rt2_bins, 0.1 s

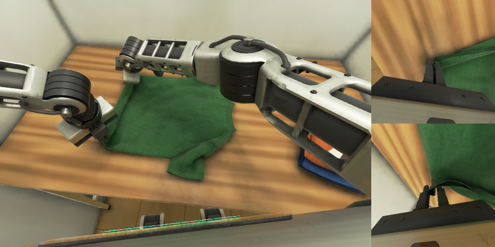R 620 152 826, 56 34 -76, -82 9 -57, 18. L 359 207 834, 16 18 -97, 70 -71 -2, 3. Base. Head -6 57. Camera 109 -7 1249, 54 -5 -84, -10 -99 0

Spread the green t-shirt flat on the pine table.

0 129 128 130 128 128 128 176 128 128 128 128 128 128 255 128 128 128 128 128
